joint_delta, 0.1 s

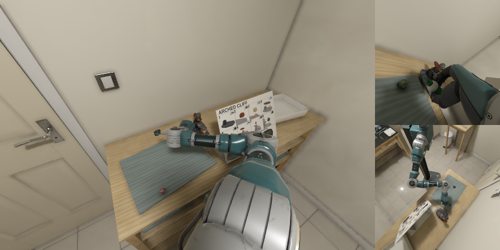R joints -10 64 -6 107 -1 -92 91, 409 -559 105, 1 -42 -91, 29 -87 40, 25, tips 15 27 124, 23 67 125, 7 67 125, -11 43 56, -22 42 51. Torso joints 762. Base. Head -57 41. Camera 97 -77 671, 41 -63 -66, -84 -54 0

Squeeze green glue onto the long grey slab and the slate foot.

R565517431439482452398486t501512497i499493499m500493497r500500500l500500500 B500500500 E501500
